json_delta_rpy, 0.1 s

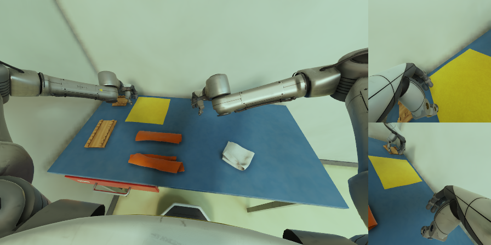R 614 -10 274, -1 0 -100, 91 43 -1, 43, tips 14 21 134, 25 80 135, 7 81 135, -11 81 132. L 727 410 207, -1 0 -100, -100 0 1, 43, tips 14 -21 134, 25 -80 135, 7 -80 135, -12 -81 132. Base. Head 6 50. Camera 134 10 736, 63 7 -77, 11 -99 0

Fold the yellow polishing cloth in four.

{"right": {"position": {"x": 9.7, "y": 20.0, "z": -2.0}, "rotation": {"roll": 0.0, "pitch": 0.0, "yaw": -1.9}}, "left": {"position": {"x": 0.3, "y": 0.0, "z": -1.6}, "rotation": {"roll": 0.0, "pitch": -0.2, "yaw": 0.0}}}
